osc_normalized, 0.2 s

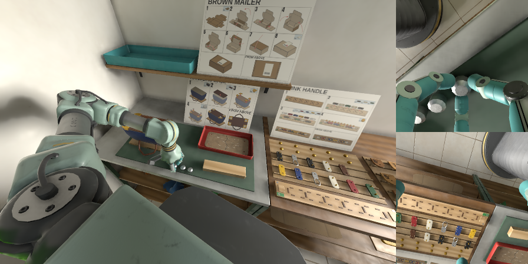R 330 -350 1117, 0 0 -100, 0 100 0, 142, tips 0 -82 147, 71 41 146, -71 41 146. L 319 309 823, 0 0 -100, -13 99 0, 20, tips 0 17 146, 16 -9 146, -16 -9 146. Base. Camera 94 40 1406, 59 35 -72, 50 -86 0

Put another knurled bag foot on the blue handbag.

[0.000, 0.000, 0.000, 0.000, 0.000, 0.000, -1.00, 0.000, 0.000, 0.000, 0.000, 0.000, 0.000, 0.000, 0.000, 0.000, 0.000, 0.002, 0.124, 0.000, 0.000, 0.000, 0.93, 0.000, 0.000, 0.000, 0.000, 0.000, 0.000, 0.000, 0.000, 0.000, 0.000, 0.000, 0.000]
